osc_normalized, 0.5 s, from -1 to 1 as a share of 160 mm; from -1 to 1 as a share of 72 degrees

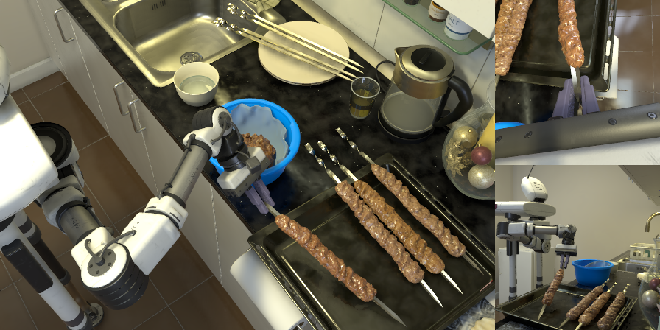R 586 -306 119, 16 -61 -78, -96 -27 1, 12. Camera 198 -775 1130, 34 47 -82, 80 -59 -1

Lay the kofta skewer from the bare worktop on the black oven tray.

[-0.010, 0.039, -0.221, 0.239, 0.067, 0.004, 1.00]
